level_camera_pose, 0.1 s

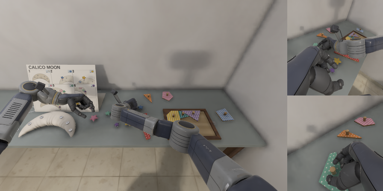R -111 565 554, -39 72 57, 83 1 56, 17, tips 15 24 125, 15 69 125, 7 44 74, -10 41 66, -22 39 59. L -260 429 363, 62 63 -47, -60 0 -80, 17, tips 15 -24 124, 15 -69 125, 6 -44 74, -10 -40 66, -22 -39 59. Base. Head 0 41. Camera 1360, 0 66 75, 100 0 0
R472641389461572557583501556017t500500500i500500500m500500500r500500500l500500500 L435607341562563453440500420017t500500500i500500500m500500500r500500500l500500500 B500500500 E500500

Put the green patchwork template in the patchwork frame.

R472643389460572557583501556017t499500500i500499500
